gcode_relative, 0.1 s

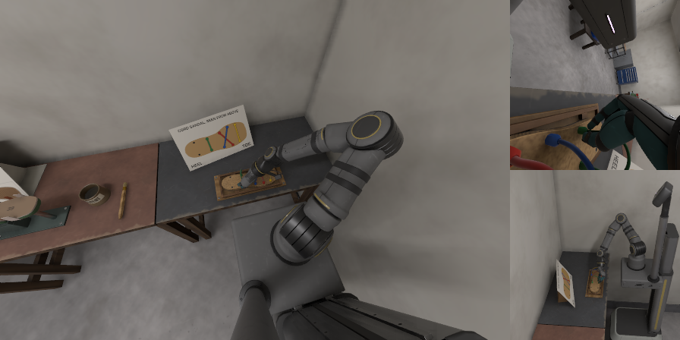R 345 110 54, 38 22 -90, -51 86 0, 2, tips 12 28 104, 14 48 106, 5 36 59. Base. Camera 5 142 740, 49 -12 -86, -24 -97 0

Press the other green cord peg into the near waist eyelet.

G91 G1 X-2.9 Y-2.3 Z10.3 A0.0 B0.0 C0.0 S26.1
